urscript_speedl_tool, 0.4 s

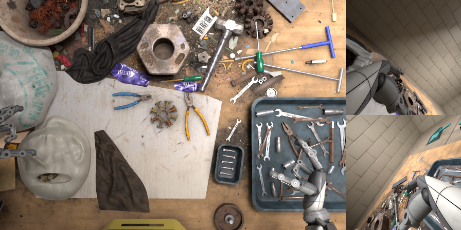R 319 790 -82, -71 23 67, 71 26 66, 104, tips 9 -10 133, 26 112 135, 7 113 135, -11 44 72. L -395 761 -7, 94 11 31, 31 3 -95, 104, tips 9 10 133, 26 -112 135, 7 -113 135, -11 -43 72. Camera 1058, 0 100 5, 100 0 0

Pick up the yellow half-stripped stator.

speedl(in_tool([-0.011, -0.067, 0.171, 0.12, -0.48, -0.29]), a=5) # right
rq_move(0) # right
set_thumb([0.000, 0.000, 0.000]) # right
set_index([0.000, 0.000, 0.000]) # right
set_middle([0.000, 0.000, 0.000]) # right
set_ring([0.000, 0.000, 0.000]) # right
speedl(in_tool([-0.022, -0.043, 0.111, -0.16, -0.39, 0.07]), a=5) # left
rq_move(0) # left
set_thumb([0.000, 0.000, 0.000]) # left
set_index([0.000, 0.000, 0.000]) # left
set_middle([0.000, 0.000, 0.000]) # left
set_ring([0.000, 0.000, 0.000]) # left
